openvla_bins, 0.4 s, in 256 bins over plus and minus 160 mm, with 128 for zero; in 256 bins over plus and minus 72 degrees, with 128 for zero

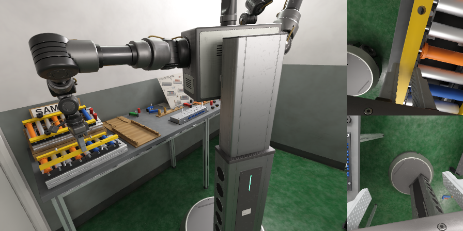R 436 -354 1062, 7 92 38, 92 9 -39, 110. L -412 146 787, 7 92 38, -69 -23 69, 19. Base. Camera 525, -7 -92 -38

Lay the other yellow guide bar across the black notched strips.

128 128 128 128 128 128 255 121 131 138 128 128 128 0 128 128 128
